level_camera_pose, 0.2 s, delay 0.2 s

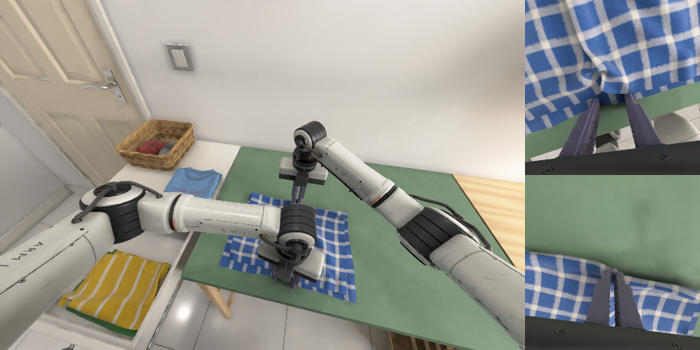R 116 521 398, 1 100 2, 98 0 -22, 7. L 57 546 163, 0 100 -1, 91 0 -41, 39. Base. Head 0 45. Camera 1341, 0 71 71, 100 0 0
R529630350501600502598500478007 L514637291500600499591500459039 B500500500 E500500

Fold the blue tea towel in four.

R529630350501600502598500478005 L514637291500600499591500459035
